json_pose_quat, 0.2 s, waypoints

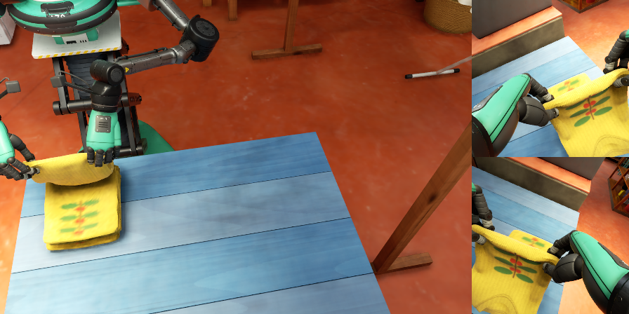R 558 -71 203, -7 34 -94, 100 0 -8, 4, tips 17 40 123, 21 60 125, 4 59 125, -12 54 122, -28 55 109. L 562 74 205, -7 -32 -94, -100 1 7, 3, tips 15 -35 125, 20 -53 126, 5 -53 126, -13 -48 122, -28 -49 109. Base. Camera 1220 302 988, -60 12 -79, 19 98 1
{"right": {"position": [0.558, -0.071, 0.203], "rotation": [0.148, -0.702, -0.690, -0.094], "gripper": 0.004, "thumb": [0.017, 0.040, 0.123], "index": [0.021, 0.060, 0.125], "middle": [0.004, 0.059, 0.125], "ring": [-0.012, 0.054, 0.122], "little": [-0.028, 0.055, 0.109]}, "left": {"position": [0.562, 0.074, 0.205], "rotation": [0.142, 0.697, -0.697, 0.090], "gripper": 0.003, "thumb": [0.015, -0.035, 0.125], "index": [0.020, -0.053, 0.126], "middle": [0.005, -0.053, 0.126], "ring": [-0.013, -0.048, 0.122], "little": [-0.028, -0.049, 0.109]}, "base": [0.000, 0.000, 0.000]}

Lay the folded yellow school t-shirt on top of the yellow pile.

{"right": {"position": [0.587, -0.071, 0.179], "rotation": [0.169, -0.707, -0.683, -0.074], "gripper": 0.000, "thumb": [0.017, 0.055, 0.117], "index": [0.021, 0.049, 0.122], "middle": [0.004, 0.054, 0.123], "ring": [-0.012, 0.055, 0.122]}, "left": {"position": [0.590, 0.073, 0.181], "rotation": [0.163, 0.700, -0.692, 0.069], "gripper": 0.000, "thumb": [0.017, -0.060, 0.116], "index": [0.020, -0.040, 0.121], "middle": [0.005, -0.044, 0.122], "ring": [-0.013, -0.047, 0.122]}}
